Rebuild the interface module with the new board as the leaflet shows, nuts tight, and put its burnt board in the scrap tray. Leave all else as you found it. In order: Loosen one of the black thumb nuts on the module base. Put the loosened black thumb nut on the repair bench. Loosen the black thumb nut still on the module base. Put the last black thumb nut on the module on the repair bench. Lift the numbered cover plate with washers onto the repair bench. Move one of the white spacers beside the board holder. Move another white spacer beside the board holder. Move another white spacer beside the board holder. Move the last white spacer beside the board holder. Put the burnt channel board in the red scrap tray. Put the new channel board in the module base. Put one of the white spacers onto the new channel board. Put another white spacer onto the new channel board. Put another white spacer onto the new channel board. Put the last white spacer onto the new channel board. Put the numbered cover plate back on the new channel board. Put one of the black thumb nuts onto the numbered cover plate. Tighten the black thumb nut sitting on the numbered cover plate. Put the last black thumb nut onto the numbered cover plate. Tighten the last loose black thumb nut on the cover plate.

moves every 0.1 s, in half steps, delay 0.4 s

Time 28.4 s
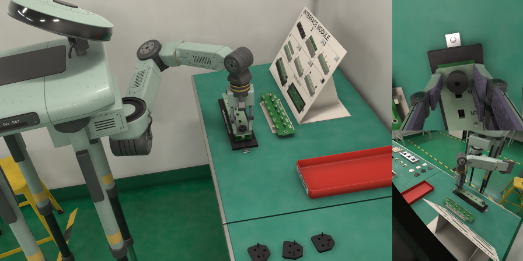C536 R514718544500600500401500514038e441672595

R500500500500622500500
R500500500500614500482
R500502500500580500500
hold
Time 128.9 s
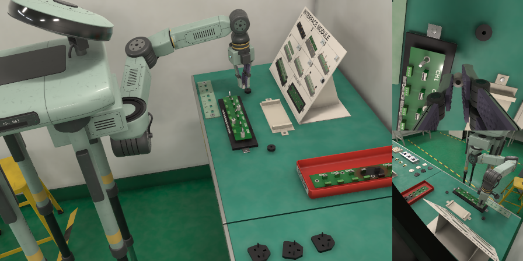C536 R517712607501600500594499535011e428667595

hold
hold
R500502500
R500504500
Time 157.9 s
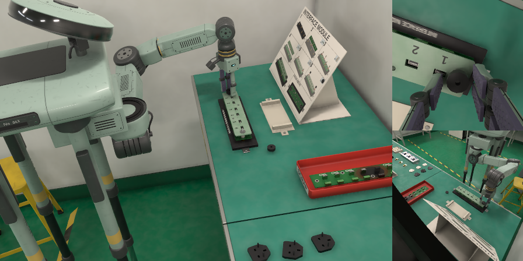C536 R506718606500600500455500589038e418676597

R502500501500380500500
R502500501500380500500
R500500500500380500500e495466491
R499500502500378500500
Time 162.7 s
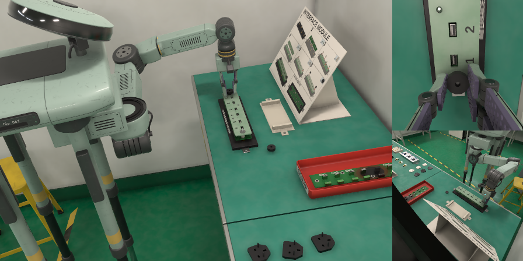C536 R506718606500600500400500503025e418673596

R503500503501542498500
R502498501501518498500
hold
hold
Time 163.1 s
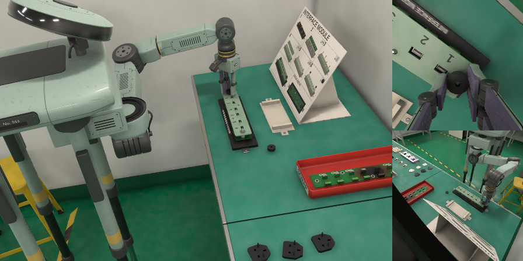C536 R506718606499600500439500579025e418673596

R500502500
hold
hold
hold
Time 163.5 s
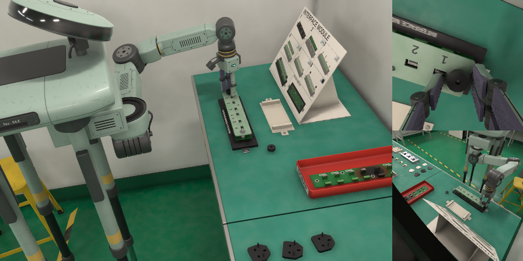C536 R507718606500600500455500589038e418674596

R500500500500450500500
R500500500498400499500
R500498500500378500500
R500500500500380500500
R500500500500378500500e496466489
R499500502498382499500
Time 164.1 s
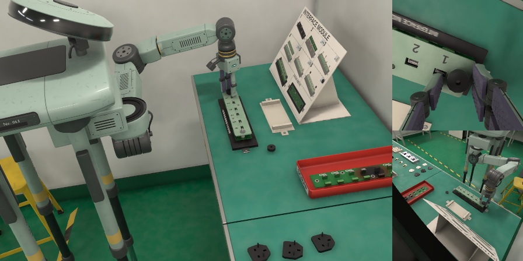C536 R507718606500600500444500583038e418673596

R499498502500380500500
R499500502500378500500e500484494
R502500501500380500500e498498499
R500500500498380499500e497500500
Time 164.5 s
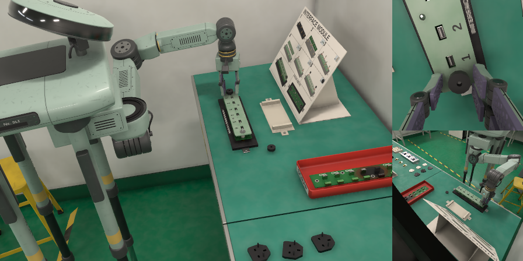C536 R507718606500600500400500507038e417667594

R500500500500378500500e499504502
R500500500500382500500
R500500500500378500500e500502500
R498498499500380500500e499502502
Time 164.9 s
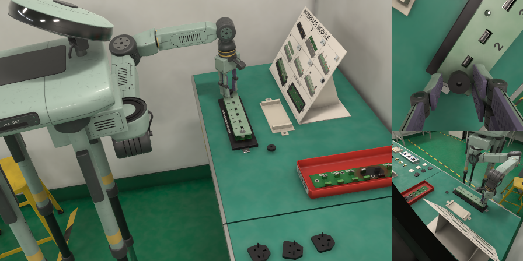C536 R506718606500600500431500427038e417663593

R498500499500378500500e499502502
R500500500500380500500e500500500
R500502500500378500500e501498498
R500500500500380500500e502504501
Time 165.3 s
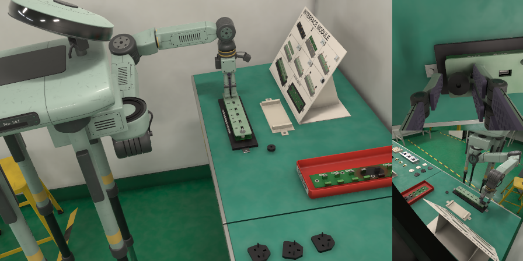C536 R506718606500600500514500401038e417663593

R498500499500378500500
R500500500500380500500e500500500
R500500500500380500500e502504501
R501500498500382500500e500500500
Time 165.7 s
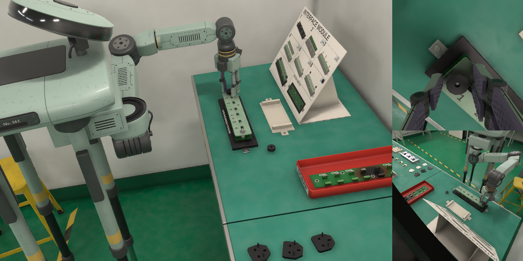C536 R506718606500600500586500449038e417663593

R500500500500380500500e502502501
R500500500500384500482
R500500500500418500500
hold
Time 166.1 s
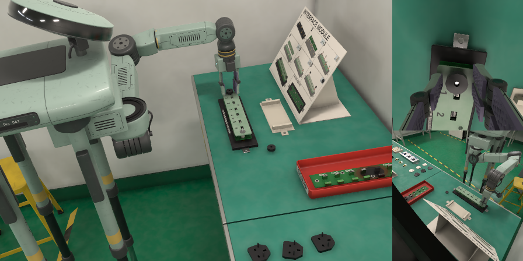C536 R506718606500600500593500536038e417663593

R500500500498532499500e499518507
R502500501498588499500
R502502501500612500500
R502502501500618500500
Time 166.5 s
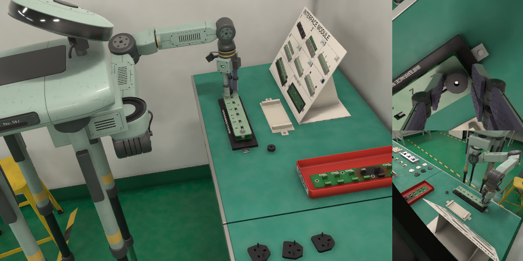C536 R506718606500600500542500591032e417661592

R500500503500620500490
R500500503500622500500
R500500503500622500500
R502500504501618498500
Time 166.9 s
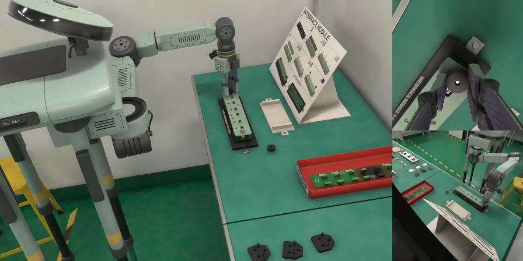C536 R506718605500600500579500562025e417665594

R503500503501620498500
R503500503500620500500e500502500
R503500503500620500500
R503500503501620498500
